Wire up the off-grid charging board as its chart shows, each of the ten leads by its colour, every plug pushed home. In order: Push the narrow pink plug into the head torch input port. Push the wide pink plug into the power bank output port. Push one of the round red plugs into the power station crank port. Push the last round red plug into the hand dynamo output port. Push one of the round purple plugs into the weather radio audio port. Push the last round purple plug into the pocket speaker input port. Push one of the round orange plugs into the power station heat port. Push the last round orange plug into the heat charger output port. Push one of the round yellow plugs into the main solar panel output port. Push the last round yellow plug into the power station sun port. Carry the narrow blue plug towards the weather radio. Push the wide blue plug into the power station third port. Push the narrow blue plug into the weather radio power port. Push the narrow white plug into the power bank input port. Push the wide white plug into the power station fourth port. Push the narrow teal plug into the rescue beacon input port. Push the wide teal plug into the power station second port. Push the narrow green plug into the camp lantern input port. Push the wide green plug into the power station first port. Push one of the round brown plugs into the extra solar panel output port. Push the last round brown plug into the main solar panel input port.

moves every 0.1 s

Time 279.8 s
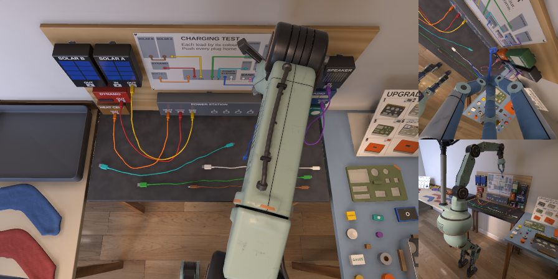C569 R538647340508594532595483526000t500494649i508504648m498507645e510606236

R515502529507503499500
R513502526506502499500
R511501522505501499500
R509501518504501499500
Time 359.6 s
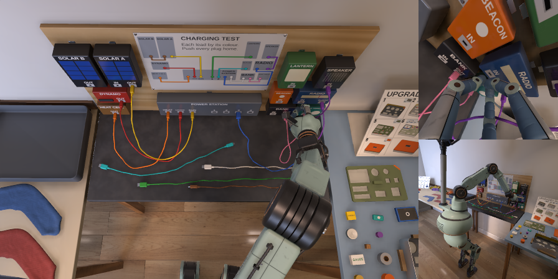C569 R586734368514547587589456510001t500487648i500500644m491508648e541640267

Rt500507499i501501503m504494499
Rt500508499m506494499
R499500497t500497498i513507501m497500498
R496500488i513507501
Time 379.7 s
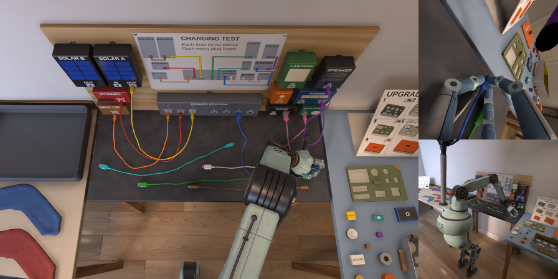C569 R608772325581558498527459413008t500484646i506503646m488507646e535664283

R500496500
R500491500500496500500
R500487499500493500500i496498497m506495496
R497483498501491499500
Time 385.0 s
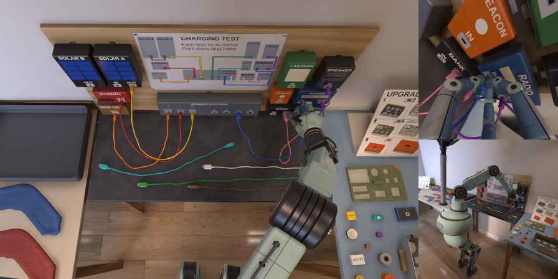C569 R587735371505547588588456518004t500485646i502502644m490507645e546644268

R499501504500501500500
R501501505500495500500
R501502505500497500500
R499502504500501500500
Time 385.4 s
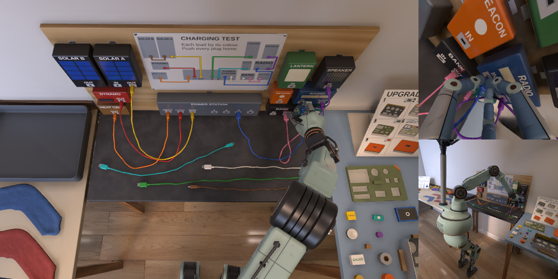C569 R587735371503546589587456520004t500485646i502501644m490507645e546645268

R498502504500502500500
R499502504
hold
hold
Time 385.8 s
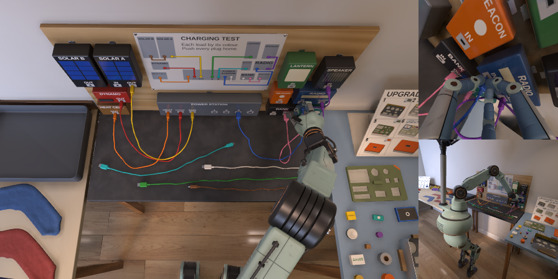C569 R587735371504546589588456519004t500485646i501501644m490508645e545644268

R500502504501500500500t500515493i485491489m518488488
R500502504502500500500t500516492i485491488m519487487
R500502504502500500500
R500501504503500500500
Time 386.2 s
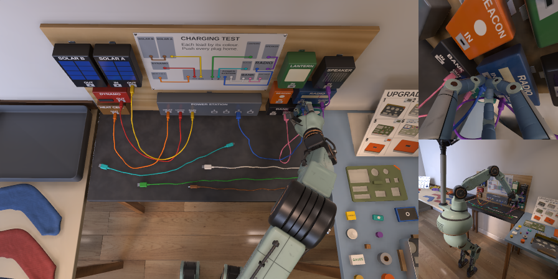C569 R587734371504544590588455518003t500485646i501501643m490507645e546645268

hold
R500501505
hold
R499501506
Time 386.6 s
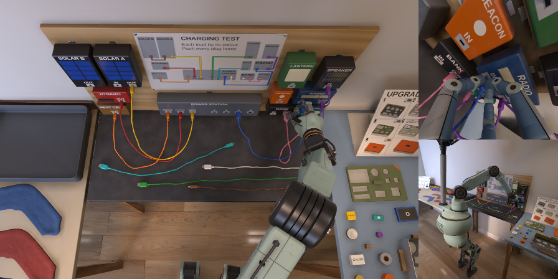C569 R587734371504543590588455517003t500485646i501501643m490507645e546645268

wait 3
Rt500517491i484490487m521486485
hold
R500501505
R500501506
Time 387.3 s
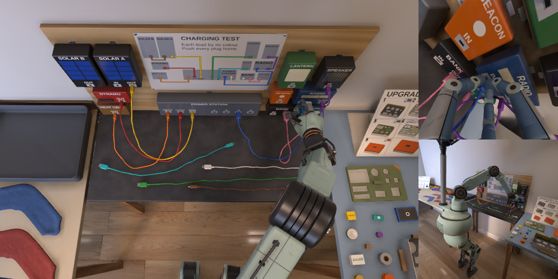C569 R587734371504543590588455517002t500485646i500501643m490507645e546645268

hold
R500502506
R500502506
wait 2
R499502506
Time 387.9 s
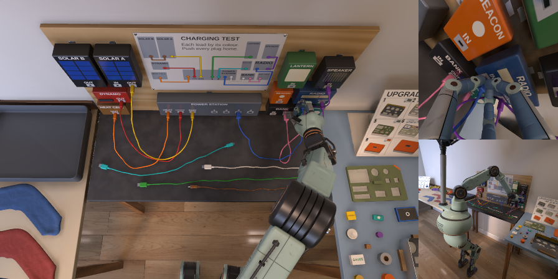C569 R587734372504543590588455517002t500485646i500500642m490507645e546645268

hold
hold
R499502507
R499502508
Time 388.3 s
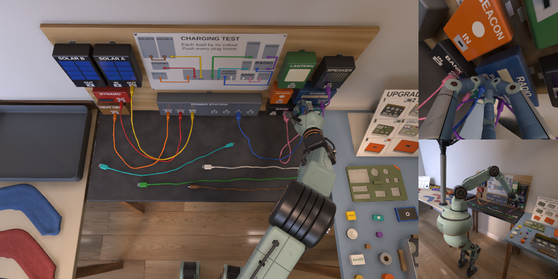C569 R587734372504543590588455517002t500486645i499499641m492508645e546645268

hold
Ri489494492m516485487
R500500502
Rt500497504i514508515m493499506
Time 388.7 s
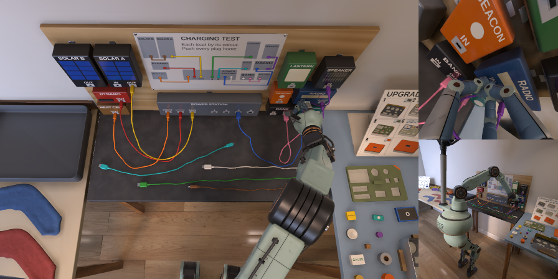C569 R587735374504543590588455517003t500493642i485492631m502504640e546646269

Ri516509516m492499507
Rt500499503i515508514m493499506
R500501501t500505500m497497503
Rt500509499m499496502
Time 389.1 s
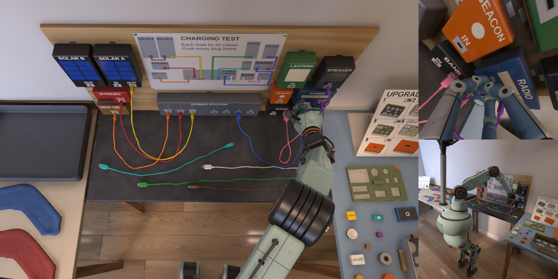C569 R587734373504543590588455517003t500490647i488493638m499505645e545646269

Rt500510500
Rt500509499m499496501
Rt500512494i503501503m507491495
Rt500520488i495495496m517484487
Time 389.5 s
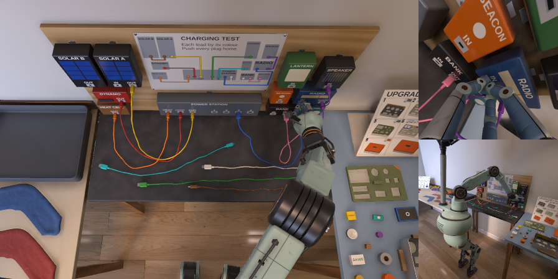C569 R587735373504543590588455517002t500493649i488496639m498507647e545646269

R501501503t500520487i495494494m519485485
R500500497t500509493i506501501m509491492
R498499490t500493498i523511509m492501499
R495500480t500486500i532515511m481503502
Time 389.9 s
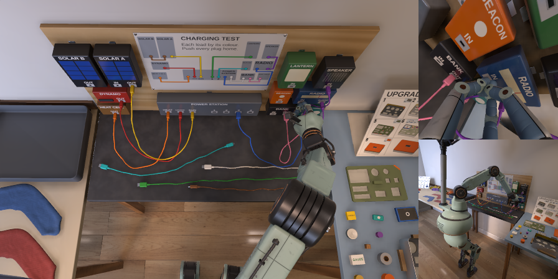C569 R587735371504543590588455517003t500494646i486494635m502507644e546645268

R493502474499500500500t500486501m481503503
R493508473498500500500t500492500i524513510m489503502
R495513475496500500500m495500500
R497519476494500501500
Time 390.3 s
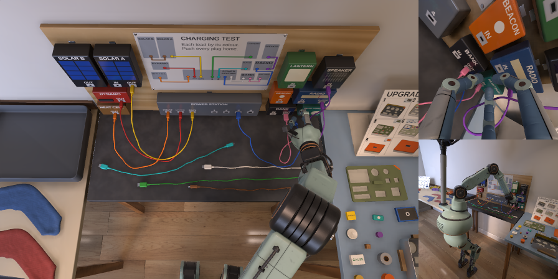C569 R584738360505545589588455518022t500481647i516509646m485511647e545640265

R499521477493500501500
R499523477493500501500m499500500
R499523478493500501500
R499521479493500501500
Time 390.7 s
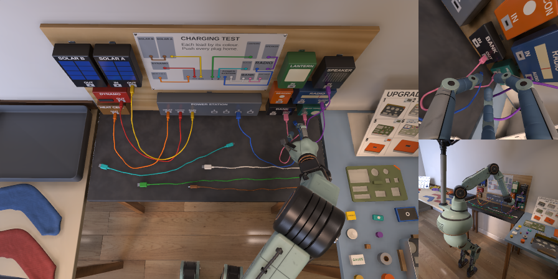C569 R583748349504554584588459522023t500480647i517510647m483510646e547640264

R499518481494500501500
R500511489
R500505496498500500500
hold
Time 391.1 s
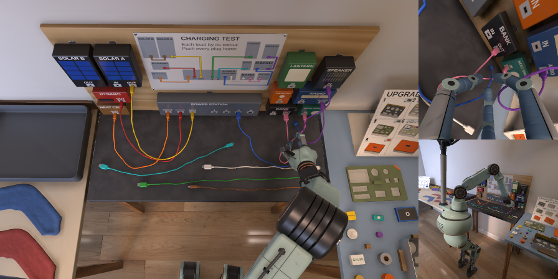C569 R583753344504559581589461525023t500480647i517510647m483510646e548641264

R500500499
hold
hold
hold
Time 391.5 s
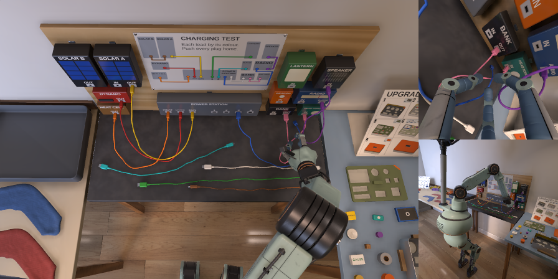C569 R583753344504559581589461525023t500480647i517510647m483510646e548641263

R506504504
R513507508i499500500
R517509511
R517509511
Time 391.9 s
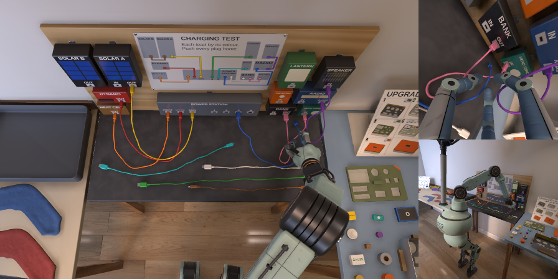C569 R588756347503559580589461525023t500480647i517510647m483510646e551645265

R514509509
R511510507
R507510505
R504509503
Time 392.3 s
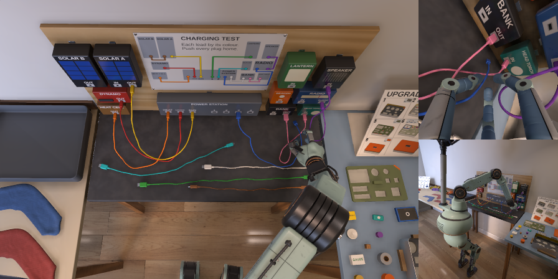C569 R593761350503559580589461525023t500480647i516510647m483510646e554651266

R502509502
R502507502
R501505501
R501504500
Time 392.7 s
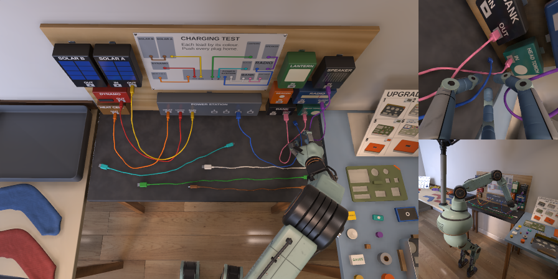C569 R593763350504559580589461525023t500480647i516510647m483510646e555654267

R500502500
R500501500
hold
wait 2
R498498500
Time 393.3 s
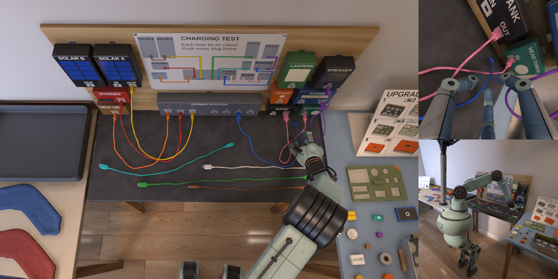C569 R593764350504559581589461525023t500480647i516510647m483510646e555654267

R496496500t500505500i495497500m504498500
R496496500
R497497500t500505500i495497500m504497500
R499498500t500505500i495497500m504497500
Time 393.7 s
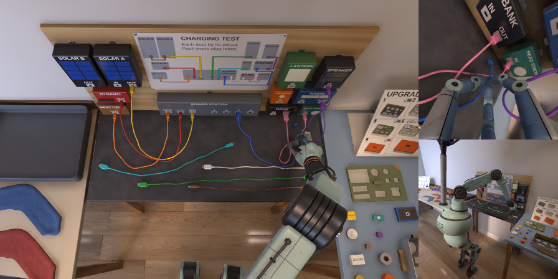C569 R592762350504559581589461525013t500486647i512507647m487508647e554653267

R500499500t500505500i495497500m504497500
Rt500505500i495497499m504498500
Rt500505500i495496499m505498500
Rt500505500i495497500m505497500
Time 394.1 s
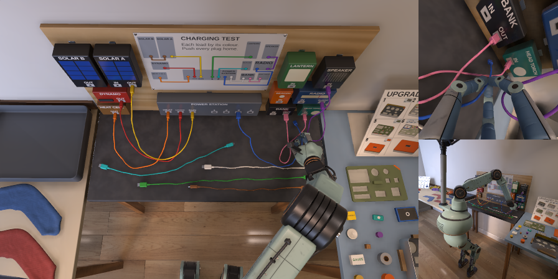C569 R592762350504559581589461525002t500491647i506504647m491506647e554652267

Rt500506500i496497500m505497500
Rt500507499i495497499m506496499
R500499500t500505498m503498498
R499493497t500508496i492495496m509494495
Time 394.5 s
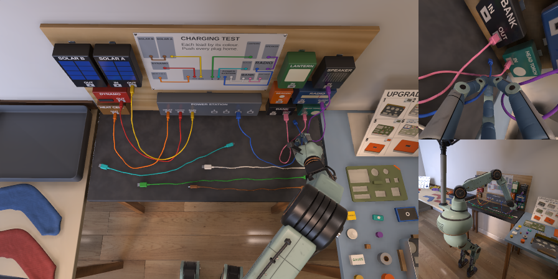C569 R592762350504559580589461525000t500492649i505503648m491506649e554652267

R497487494t500512494i488492493m513492493
R497485492m513492493
R497484492
R496484493500501500500
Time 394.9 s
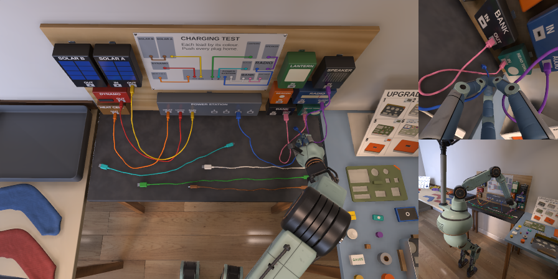C569 R591755347504559581589461524000t500493648i504503648m492504648e552646265

R496483495i489493493
R494480497
R493477498
R492475500
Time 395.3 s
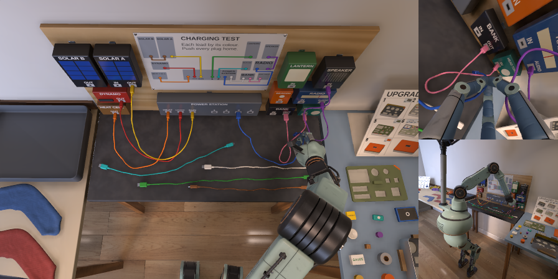C569 R588745346505559581589461524000t500493648i504503648m492504648e548638261

R491475501500501500500
R491475502
R490475502500501500500
R488475503
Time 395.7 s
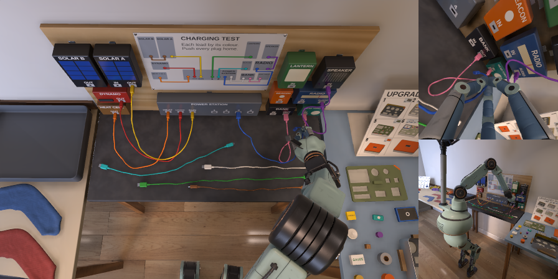C569 R584736346506559581589460522000t500493648i504503648m492504648e542630258

R486476505500501500500
R481480505500501500500
R475486503500501500500
R470493502500501500500
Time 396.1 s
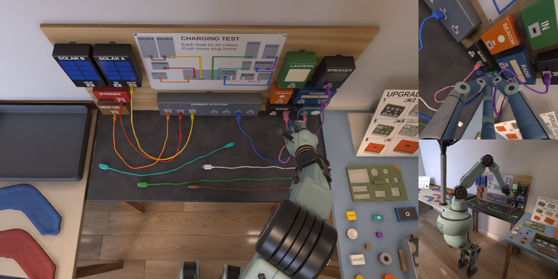C569 R574727348508559581589460521000t500493648i504503648m492504648e535624255

R468500501
R468506499500501500500
R470509499
R477516499
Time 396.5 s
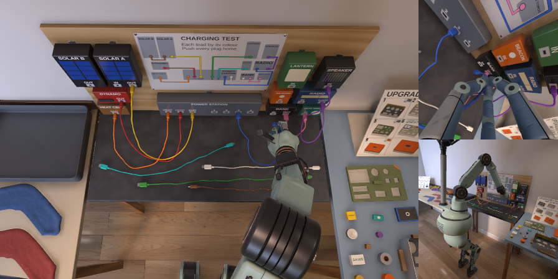C569 R561730348509559581589460520000t500493648i504503648m492504648e528621256

R484523499
R491527499
R495528498
R497528497
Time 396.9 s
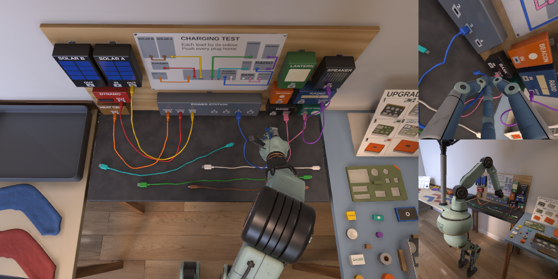C569 R557741347508559580590460520000t500493648i504503648m492504648e529627262

R497528496
R497526494
R498522492
R499521490
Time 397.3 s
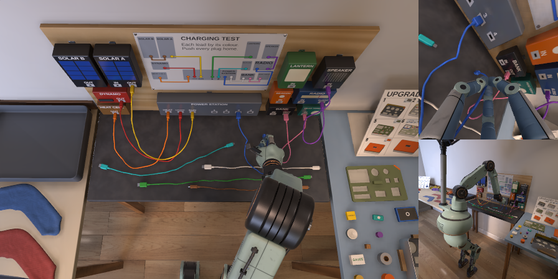C569 R556752345508559581590460520000t500493648i504503648m492504648e532634267

R499519489
R499519487
R499518487
R500518488
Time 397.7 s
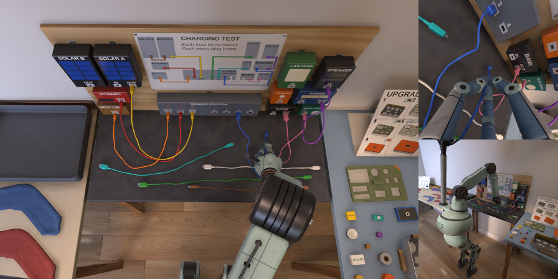C569 R556760339508559581590460520000t500493648i504503648m492504648e535639270

R500519488
R499517490
R499515492
R500514492
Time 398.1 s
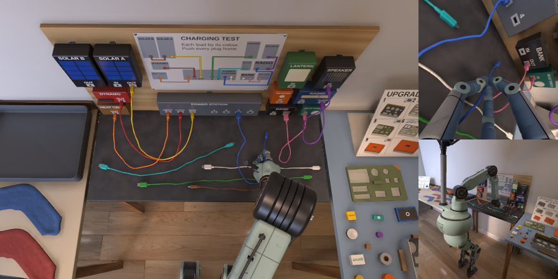C569 R555767335508559581590460520000t500493648i504503648m492504648e538645272

R500514492
R500513493
R500513493
R500508496
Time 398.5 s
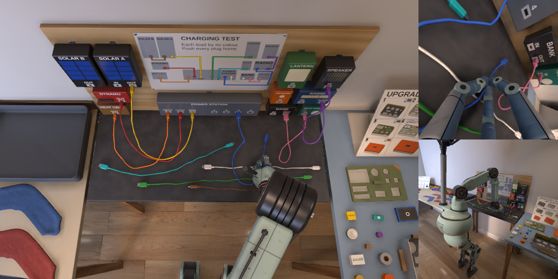C569 R555773332508559581590460520000t500493648i504503648m492504648e540650274

hold
hold
hold
hold
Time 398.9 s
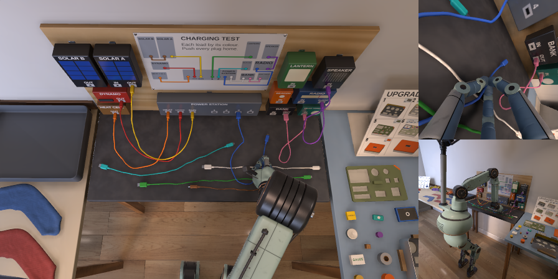C569 R555773332508559581590460520000t500493648i504503648m492504648e540650274

hold
hold
hold
R500501500t500508496i491494494m510494494
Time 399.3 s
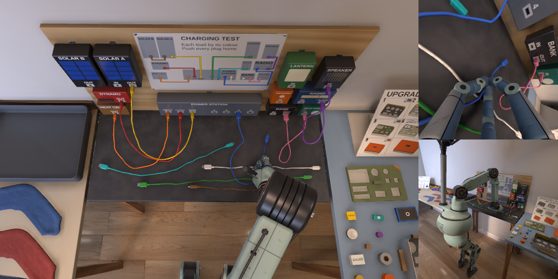C569 R555773332508559581590460520000t500493648i504503648m492504648e540650274

Rt500499497i500499496m502499496
Rt500488499i511505498m493504498
Rt500486499i514507499m490506499
Rt500486500i513507501m490507500
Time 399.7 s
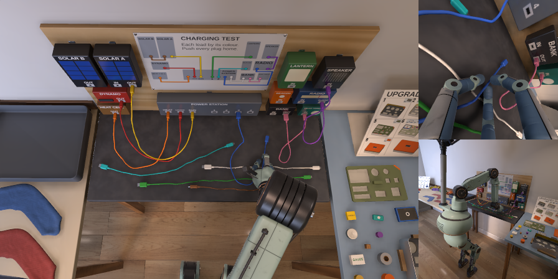C569 R555773332508559581590460520013t500484647i511506646m487507646e540650275

R500499500t500494500m494504500
Rm495503500
R500499500
R500498500t500501500
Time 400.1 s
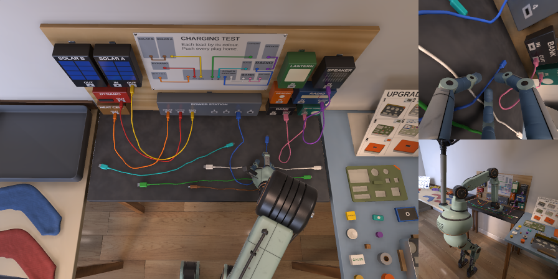C569 R555773332508559581590460520028t500478647i519511647m481511646e540650274

R500498500m498501501
R500496500m500499501
R500493500m501499500
R501488502500501500500
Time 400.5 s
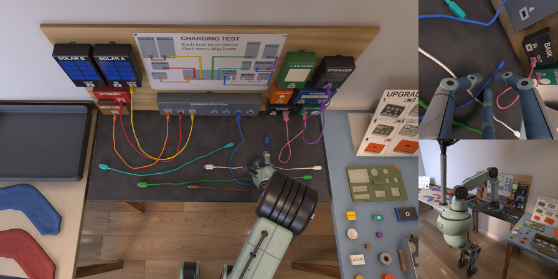C569 R555770332508559580590460520028t500479647i519511647m480511647e539648274

R501485506500502500500
R503489514500504500500
R505496521500506500500
R505500524500508500500
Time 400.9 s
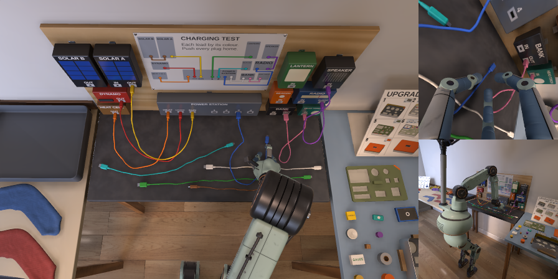C569 R557767339514559580591460513027t500479647i519511647m481511646e536645273

R506501523500508500500
R504501514500505500500
R502501506500503500500
hold
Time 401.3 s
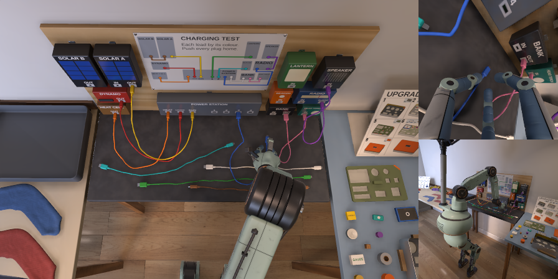C569 R559767344520559578592460507027t500479647i519511647m481511646e533647275

hold
R500500500
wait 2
R503502512500496500500
R507504523500493500500
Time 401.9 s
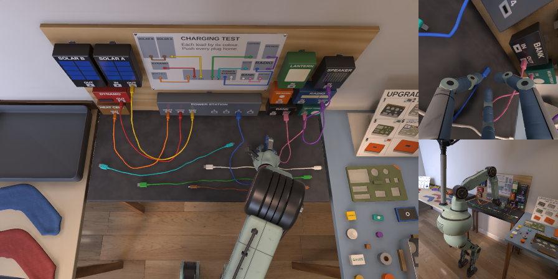C569 R559768346518559579591460509027t500479647i519511647m481511646e534647276

R507507522500494500500
R504509515500496500500
R502509508
R501508503
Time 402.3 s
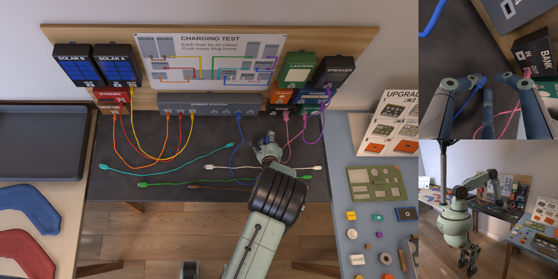C569 R561771353513559580591460515027t500479647i519511647m481511646e536653278

R500508501
R500507501t500506500i494497500m505497500
R500505501i496498500m504498500
R500504500t500504498i494497497m505497498
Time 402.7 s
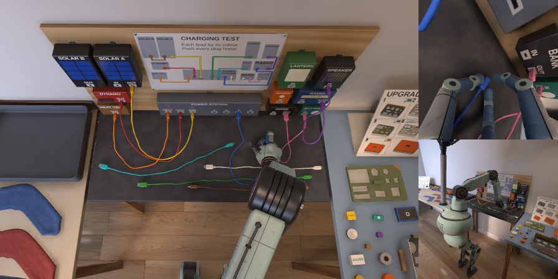C569 R561774354513559580591460515019t500484647i516509647m484510646e537655279

Rt500507497i490494495m509494496
R500503500t500508496i488493494m510493494
Rm509494496
Rt500505498i496498498m507493496
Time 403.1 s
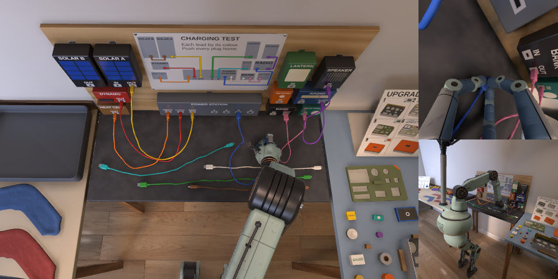C569 R561775354513559580591460515006t500487645i505503641m489510645e537656279

Rm506491496
hold
hold
R501493499
